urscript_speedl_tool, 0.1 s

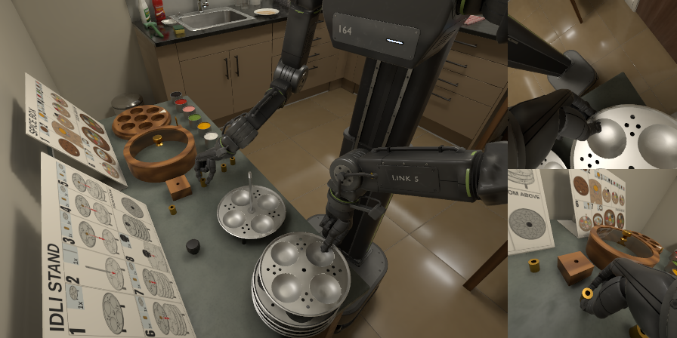R -169 600 627, -21 91 -35, -86 0 51, 7, tips 13 24 104, 13 51 105, 6 37 57, -8 34 50, -18 34 46. L 148 560 357, -53 70 -49, -51 -72 -47, 0, tips 13 -35 104, 19 -45 105, 4 -44 105, -8 -34 49, -18 -34 44. Base. Camera 632, -2 67 75, 100 2 0

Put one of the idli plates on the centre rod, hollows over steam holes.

speedl(in_tool([0.000, 0.000, 0.000, 0.00, 0.00, 0.00]), a=5) # right
rq_move(255) # right
set_thumb([0.000, 0.000, 0.000]) # right
set_index([0.000, 0.000, 0.000]) # right
set_middle([0.000, 0.000, 0.000]) # right
set_ring([0.000, 0.000, 0.000]) # right
set_little([0.000, 0.000, 0.000]) # right
speedl(in_tool([0.000, 0.000, 0.000, 0.00, 0.00, 0.00]), a=5) # left
rq_move(255) # left
set_thumb([0.000, 0.000, 0.000]) # left
set_index([0.000, 0.000, 0.000]) # left
set_middle([0.000, 0.000, 0.000]) # left
set_ring([0.000, 0.000, 0.000]) # left
set_little([0.000, 0.000, 0.000]) # left
set_base([0.000, 0.000, 0.00])
